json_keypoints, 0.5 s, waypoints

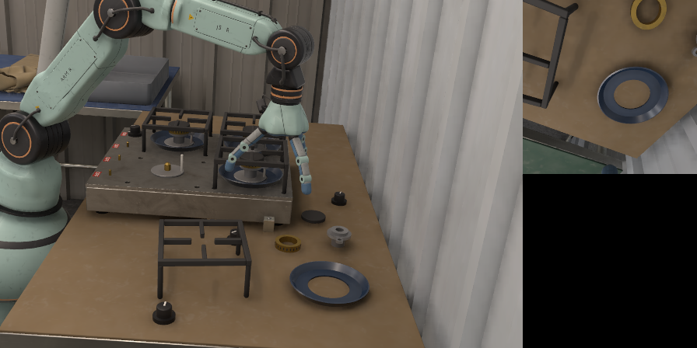R 512 -183 196, 0 0 -100, 100 0 0, 142, tips 0 -99 136, 85 49 136, -85 49 136. Base. Camera 463 -1343 659, 1 93 -37, 100 2 7
{"arm": {"points": [512.1, -182.9, 315.9, 430.9, -182.6, 196.0, 593.0, -182.7, 195.8], "thumb": [0.0, -98.9, 135.7], "index": [85.0, 49.1, 136.2], "middle": [-85.0, 49.0, 136.2]}, "base": [0.0, 0.0, 0.000]}

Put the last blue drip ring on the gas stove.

{"arm": {"points": [512.0, -181.8, 316.1, 430.9, -181.7, 196.2, 593.0, -181.8, 196.0], "thumb": [0.0, -98.6, 136.4], "index": [85.4, 49.2, 135.9], "middle": [-85.3, 49.1, 136.0]}, "base": [5.5, -48.5, 0.000]}
